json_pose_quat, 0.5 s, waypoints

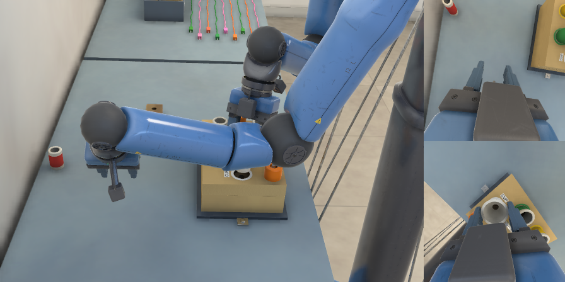R 285 90 152, 15 26 -96, 87 -49 0, 57. L 540 171 151, 0 -57 -82, -100 0 0, 46. Base. Camera 398 1070 827, -4 -83 -56, -100 2 4
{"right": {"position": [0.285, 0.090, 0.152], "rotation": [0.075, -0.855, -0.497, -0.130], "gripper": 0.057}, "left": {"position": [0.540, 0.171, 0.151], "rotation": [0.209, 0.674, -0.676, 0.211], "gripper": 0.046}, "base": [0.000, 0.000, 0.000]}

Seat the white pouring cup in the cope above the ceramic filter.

{"right": {"position": [0.285, 0.090, 0.146], "rotation": [0.074, -0.855, -0.497, -0.130], "gripper": 0.047}, "left": {"position": [0.540, 0.171, 0.150]}}
